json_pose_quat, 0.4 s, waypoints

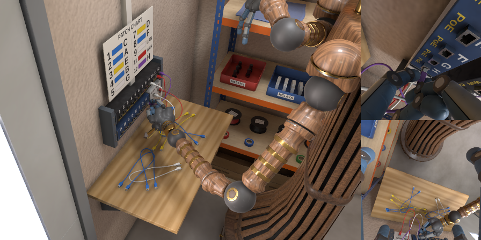R 355 -165 592, -19 15 -97, 43 90 5, 195, tips 0 -110 179, 109 0 179, 0 109 179, -109 0 179. L 777 49 214, 71 -70 -8, 70 68 22, 0, tips 0 -21 149, 12 -3 181, 0 24 105, -14 1 181. Base. Camera 266 1226 1254, 22 -72 -66, -94 -34 5
{"right": {"position": [0.355, -0.165, 0.592], "rotation": [0.112, -0.218, -0.968, -0.051], "gripper": 0.195, "thumb": [0.000, -0.110, 0.179], "index": [0.109, 0.000, 0.179], "middle": [0.000, 0.109, 0.179], "ring": [-0.109, 0.000, 0.179]}, "left": {"position": [0.777, 0.049, 0.214], "rotation": [0.652, 0.354, 0.645, -0.184], "gripper": 0.000, "thumb": [0.000, -0.021, 0.149], "index": [0.012, -0.003, 0.181], "middle": [0.000, 0.024, 0.105], "ring": [-0.014, 0.001, 0.181]}, "base": [0.000, 0.000, 0.000]}

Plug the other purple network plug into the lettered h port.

{"right": {"position": [0.355, -0.166, 0.592]}, "left": {"position": [0.781, 0.053, 0.213], "rotation": [0.653, 0.386, 0.618, -0.208], "thumb": [0.000, -0.026, 0.143], "index": [-0.003, -0.003, 0.173], "middle": [0.000, 0.025, 0.111], "ring": [0.003, 0.001, 0.172]}}
